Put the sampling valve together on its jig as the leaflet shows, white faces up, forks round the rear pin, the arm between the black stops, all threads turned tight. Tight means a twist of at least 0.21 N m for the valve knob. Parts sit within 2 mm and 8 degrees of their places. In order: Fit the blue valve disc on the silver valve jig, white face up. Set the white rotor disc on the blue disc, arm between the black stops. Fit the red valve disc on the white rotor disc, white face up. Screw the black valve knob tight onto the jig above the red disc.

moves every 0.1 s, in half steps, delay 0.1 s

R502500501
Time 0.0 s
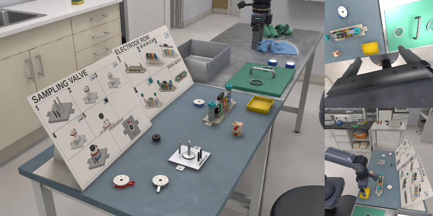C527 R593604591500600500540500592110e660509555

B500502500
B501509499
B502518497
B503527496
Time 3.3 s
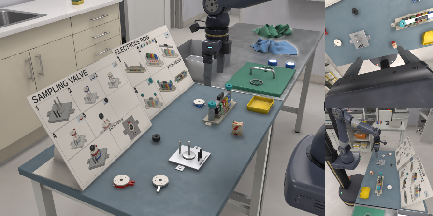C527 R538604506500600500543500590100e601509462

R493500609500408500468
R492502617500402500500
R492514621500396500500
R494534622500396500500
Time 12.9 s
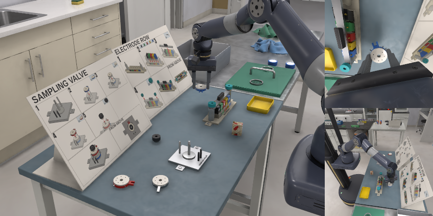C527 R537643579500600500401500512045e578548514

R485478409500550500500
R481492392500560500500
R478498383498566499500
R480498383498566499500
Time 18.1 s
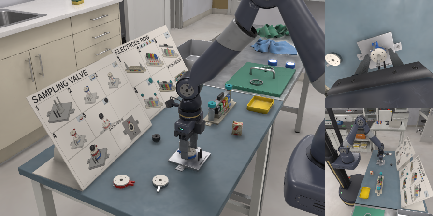C527 R518657480500600500549500587056e563528467

R502446501
R501426498500504500503
R490432486500518500500
R476454467500536500500
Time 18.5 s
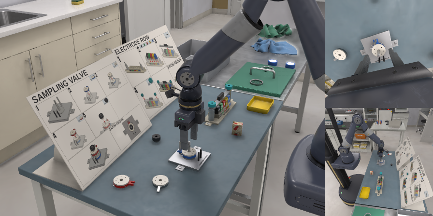C527 R518646480500600500550500586059e570522464

R456480441500566500500
R437492418500594500500
R430500407500606500500
R431504405500608500500
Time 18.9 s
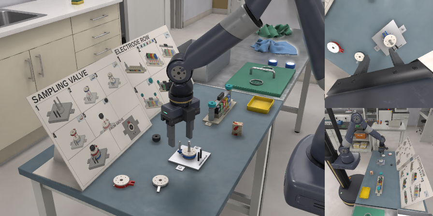C527 R509640468500600500584500555059e569522458

R444520423500588500500
R459540446499564502500
R478556473499536502500
R495564490499514502500
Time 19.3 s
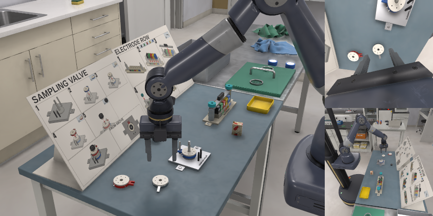C527 R496645452500600500600500492059e559529450

R500548500
R502528501
R501510503
R504504501
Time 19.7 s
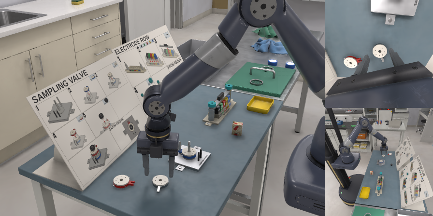C527 R495655450500600500599500486059e553535450

R504502501
hold
hold
hold
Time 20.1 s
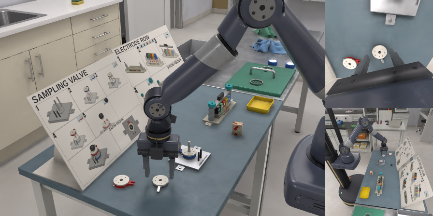C527 R495656450500600500599500486059e553535450

hold
R504500501
R506506500
R506512500498500499500
R504520501
R504522501
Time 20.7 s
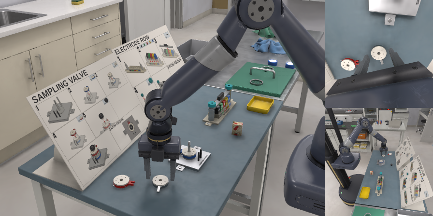C527 R495658450500600499599500486059e552536450

R504518501
R502510501
hold
hold
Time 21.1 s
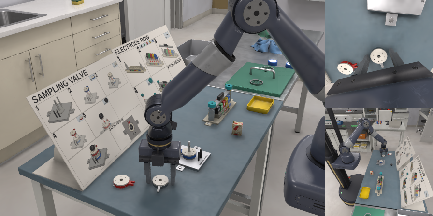C527 R495662450500600499599500486059e550538450

R502498501500500500473
hold
hold
hold
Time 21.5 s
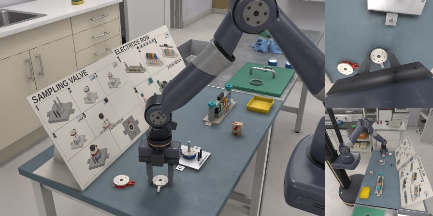C527 R495662450500600499599500486046e550538450

hold
hold
R502488501
R502474501
R502448501
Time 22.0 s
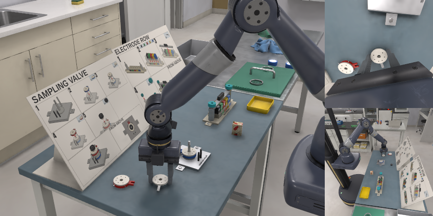C527 R495660450500600499599500486045e550538450

R504426501
R507416505500496500500
R510422512500488500500
R526446533500464500500
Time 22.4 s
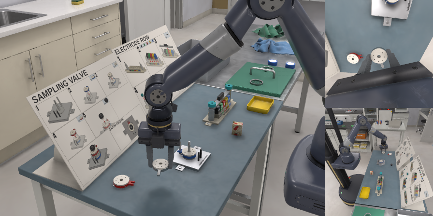C527 R496645451500600499599500488045e557530450

R544474558500436500500
R560490578500412500500
R565496589500402500500
R566498591500398500500
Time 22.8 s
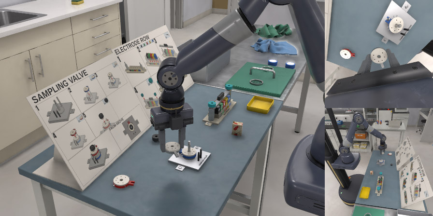C527 R506640464500600500592500539045e566524455

R564500584502404501500
R546504558502432501500
R527508536500458500500
R513510518501478498500
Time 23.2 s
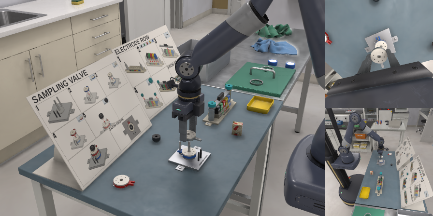C527 R517641479499600500554500584045e573520462

R504508506
R502506501
hold
R503500499
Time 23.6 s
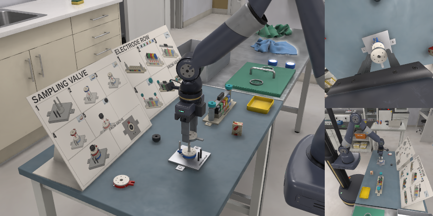C527 R518643481500600500549500587045e572521464

hold
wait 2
R499502497
R497508497
R499512497499500502500
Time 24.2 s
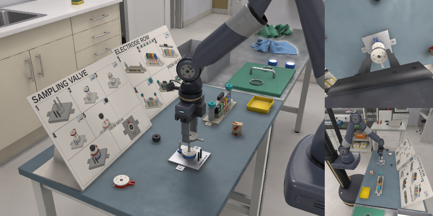C527 R518643481500600500549500587045e572521464

R501514498
R502522501
R502530501
R502534501
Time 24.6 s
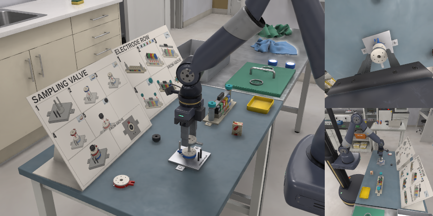C527 R518647480499600500549500587045e569523464

R502530501
R500524500
R502516501
R502508501
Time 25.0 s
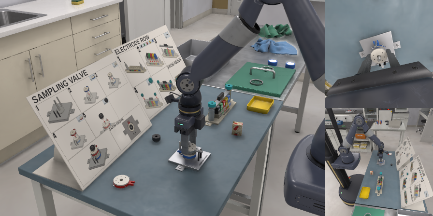C527 R518654480500600500549500587045e565526466

hold
R500500500
hold
hold
R503498499500500500511
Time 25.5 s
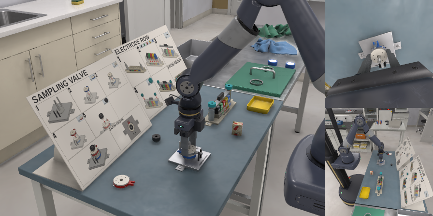C527 R518655480500600500549500587045e564527466

hold
R502496501
R502494501
R502486501
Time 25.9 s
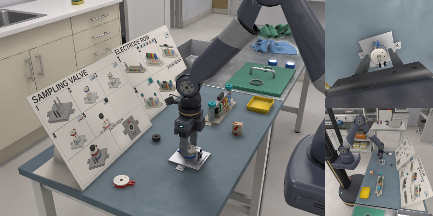C527 R518654480500600500549500587056e564527466

R500472500
R500448500
R499434497500494500503
R488444491500472500500
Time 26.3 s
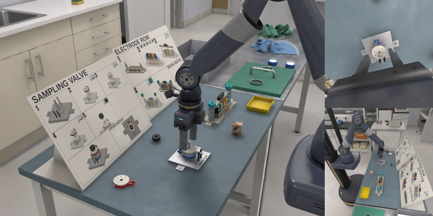C527 R517646480500600500548500587056e568523465

R474470484498446499500
R457488477498418499500
R449496470500398500500
R446500467500392500500
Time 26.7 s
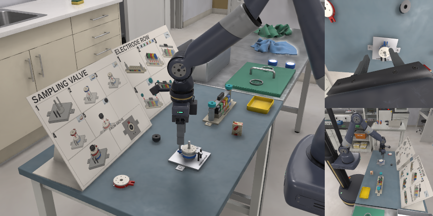C527 R510640476500600500502500600059e570522462

R444500468497388501500
R444500468497388501500
R444500466499388502500
R443498465499386502500
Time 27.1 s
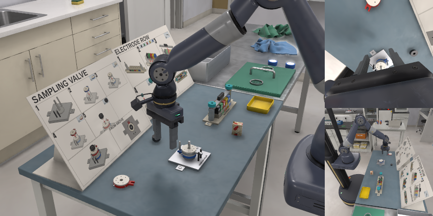C527 R498641469500600499427501568059e563527459

R444498468500388500500
R444498468499388502500
R444500468499388502500
R444498466499388502500
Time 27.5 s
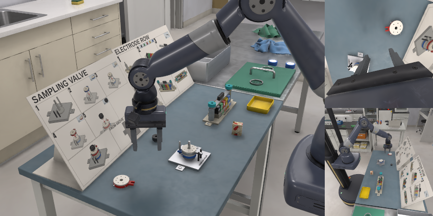C527 R485641461500600500401500490059e555533455

R444498466499388502500
R446500469497388501500
R447504469497392501500
R458520475499414502500
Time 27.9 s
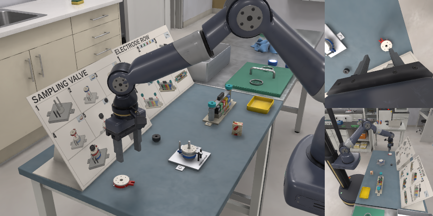C527 R472641454501600500441500419059e547541452

R470538482499438502500
R486556491499466502500
R497562497
R502548501500498500500
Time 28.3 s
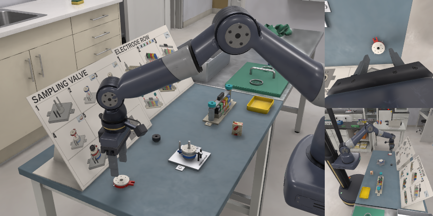C527 R466651450500600500477500403059e541550450

R502528501
R502510501
R502504501
hold
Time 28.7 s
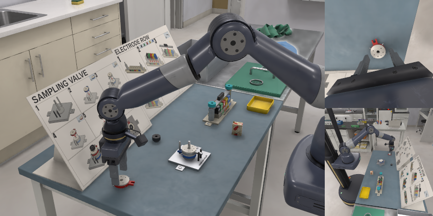C527 R466657450501600500477500403059e539554450

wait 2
R504498501
hold
R504498501
R506498500
R508502501501498503500
R506506500
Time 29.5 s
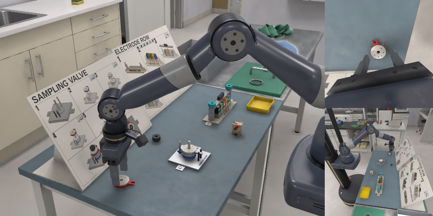C527 R467657451501600500477500403059e539554450

R504514500
R504520501
R504518501
R502510501
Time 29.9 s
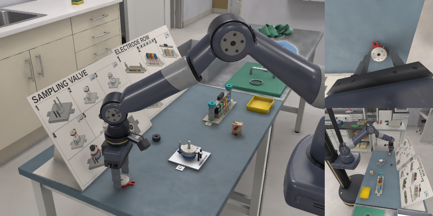C527 R467660451500600500478500402059e539555450

hold
hold
R502498501500500500473
hold
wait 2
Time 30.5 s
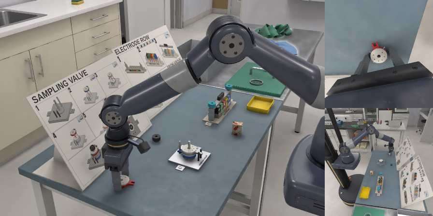C527 R467662451500600500478500402059e538556450

hold
hold
hold
hold
